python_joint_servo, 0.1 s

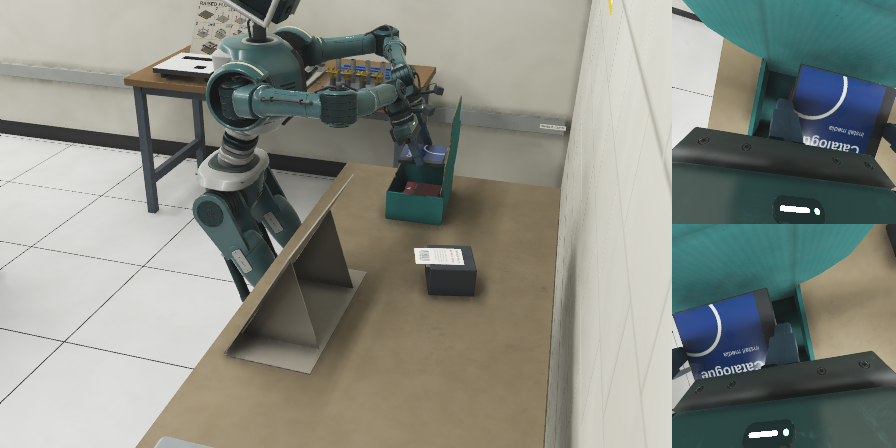R joints 98 22 -100 102 -110 79 -96, 505 -43 972, 42 -3 -91, -2 -100 2, 0. L joints 96 35 -99 109 69 -78 78, 505 116 971, 42 2 -91, 1 -100 -2, 0. Torso joints 393. Base. Camera 749 -1937 1757, -22 86 -46, 97 25 1
right.servo_j([1.702, 0.380, -1.744, 1.781, -1.913, 1.386, -1.668])
right.gripper.move(0.000)
left.servo_j([1.678, 0.613, -1.723, 1.901, 1.198, -1.367, 1.354])
left.gripper.move(0.000)
torso.move(0.393)
base.move(0.000, 0.000, 0.000)

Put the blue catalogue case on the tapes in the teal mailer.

right.servo_j([1.660, 0.353, -1.829, 1.754, -1.976, 1.283, -1.630])
left.servo_j([1.619, 0.600, -1.785, 1.876, 1.119, -1.277, 1.380])
torso.move(0.389)
